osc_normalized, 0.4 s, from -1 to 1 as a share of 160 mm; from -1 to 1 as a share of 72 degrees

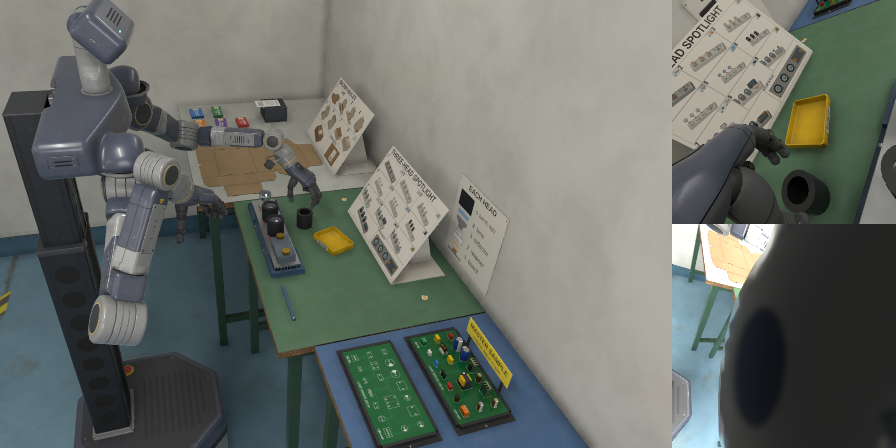R 211 -231 367, 0 0 -100, 68 73 1, 96, tips 15 -12 123, 21 106 124, 4 106 125, -13 107 122, -28 104 102. L 594 204 107, 0 0 -100, -81 59 0, 64, tips 15 -7 124, 24 -86 125, 6 -86 125, -10 -41 66, -22 -39 60. Base. Camera 161 -1283 1106, 29 77 -57, 95 -31 7

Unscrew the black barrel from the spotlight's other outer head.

[0.000, 0.000, 0.000, 0.000, 0.000, 0.000, -1.00, 0.000, 0.000, 0.000, 0.000, 0.000, 0.000, 0.000, 0.000, 0.000, 0.000, 0.000, 0.000, 0.000, 0.000, 0.000, -0.195, -0.111, 0.113, 0.001, 0.002, -0.473, -0.34, 0.000, 0.000, 0.000, 0.000, 0.000, 0.000, 0.000, 0.000, 0.000, 0.000, 0.000, 0.000, 0.000, 0.000, 0.000, 0.000, 0.000, 0.000]
